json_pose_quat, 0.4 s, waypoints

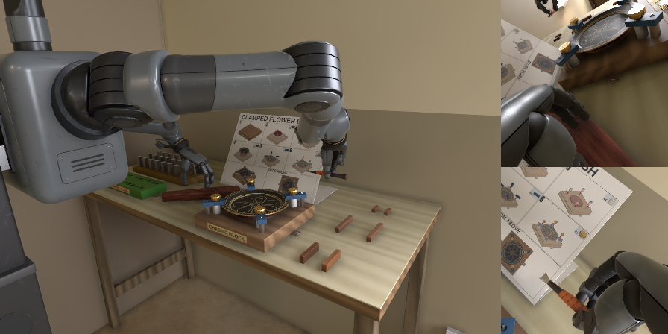R 687 -282 144, 7 12 -99, 97 24 10, 6, tips 17 38 123, 25 62 124, 6 59 124, -14 43 56. L 563 185 59, -8 -3 -100, -41 91 1, 71, tips 17 -3 123, 28 -91 125, 6 -91 125, -13 -40 67. Base. Camera -202 -710 469, 74 61 -29, 63 -78 -4
{"right": {"position": [0.687, -0.282, 0.144], "rotation": [0.009, -0.613, -0.788, -0.068], "gripper": 0.006, "thumb": [0.017, 0.038, 0.123], "index": [0.025, 0.062, 0.124], "middle": [0.006, 0.059, 0.124], "ring": [-0.014, 0.043, 0.056]}, "left": {"position": [0.563, 0.185, 0.059], "rotation": [0.042, 0.212, -0.976, 0.006], "gripper": 0.071, "thumb": [0.017, -0.003, 0.123], "index": [0.028, -0.091, 0.125], "middle": [0.006, -0.091, 0.125], "ring": [-0.013, -0.040, 0.067]}, "base": [0.000, 0.000, 0.000]}

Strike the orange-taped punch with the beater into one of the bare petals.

{"right": {"rotation": [0.009, -0.613, -0.788, -0.067], "gripper": 0.000, "thumb": [0.021, 0.071, 0.104], "index": [0.023, 0.046, 0.116], "middle": [0.006, 0.037, 0.110], "ring": [-0.013, 0.043, 0.056]}, "left": {"position": [0.562, 0.183, 0.059], "rotation": [0.037, 0.529, -0.848, 0.022], "middle": [0.006, -0.090, 0.125]}}
